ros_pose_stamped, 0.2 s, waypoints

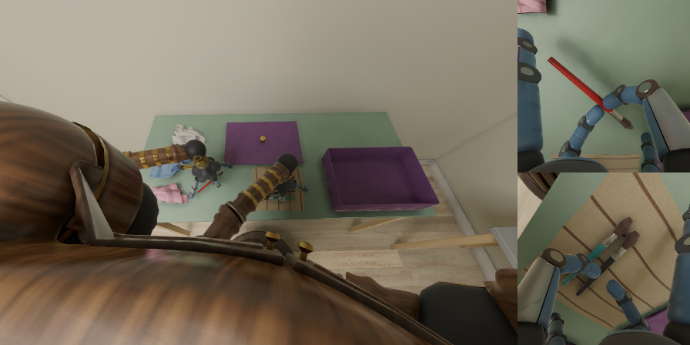R 431 13 832, 0 -1 -100, 95 32 0, 21, tips 0 -20 163, 144 0 160, 0 20 163, -137 0 165. L 382 366 839, 0 0 -100, 48 87 0, 5, tips 0 12 162, 132 0 169, 0 -13 162, -121 0 175. Base. Head 17 63. Camera 94 24 1678, 43 13 -89, 29 -96 0
right_pose: {position: {x: 0.4313, y: 0.0129, z: 0.8317}, orientation: {x: 0.583, y: 0.812, z: -0.003, w: 0.000}}
right_gripper: {position: 0.0208}
right_thumb: {thumb_x: 0.0000, thumb_y: -0.0203, thumb_z: 0.1630}
right_index: {index_x: 0.1439, index_y: 0.0000, index_z: 0.1595}
right_middle: {middle_x: -0.0003, middle_y: 0.0201, middle_z: 0.1627}
right_ring: {ring_x: -0.1368, ring_y: 0.0000, ring_z: 0.1653}
left_pose: {position: {x: 0.3818, y: 0.3662, z: 0.8392}, orientation: {x: -0.250, y: -0.968, z: 0.002, w: 0.000}}
left_gripper: {position: 0.0052}
left_thumb: {thumb_x: 0.0000, thumb_y: 0.0123, thumb_z: 0.1624}
left_index: {index_x: 0.1319, index_y: -0.0001, index_z: 0.1692}
left_middle: {middle_x: 0.0002, middle_y: -0.0125, middle_z: 0.1623}
left_ring: {ring_x: -0.1211, ring_y: 0.0001, ring_z: 0.1746}
base: {forward: 0.0000, left: 0.0000, turn_left: 0.000}
head: {pan: 0.298, tilt: 1.100}

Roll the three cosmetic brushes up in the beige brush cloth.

right_pose: {position: {x: 0.4337, y: 0.0122, z: 0.8541}, orientation: {x: 0.584, y: 0.812, z: -0.004, w: 0.000}}
right_gripper: {position: 0.0215}
right_thumb: {thumb_x: 0.0000, thumb_y: -0.0206, thumb_z: 0.1629}
right_index: {index_x: 0.1467, index_y: 0.0000, index_z: 0.1568}
right_middle: {middle_x: -0.0003, middle_y: 0.0205, middle_z: 0.1627}
right_ring: {ring_x: -0.1420, ring_y: 0.0000, ring_z: 0.1606}
left_pose: {position: {x: 0.3816, y: 0.3637, z: 0.8393}, orientation: {x: -0.263, y: -0.965, z: 0.003, w: 0.001}}
left_gripper: {position: 0.0000}
left_thumb: {thumb_x: 0.0000, thumb_y: 0.0102, thumb_z: 0.1604}
left_index: {index_x: 0.1321, index_y: -0.0001, index_z: 0.1690}
left_middle: {middle_x: 0.0000, middle_y: -0.0084, middle_z: 0.1590}
left_ring: {ring_x: -0.1211, ring_y: 0.0000, ring_z: 0.1747}
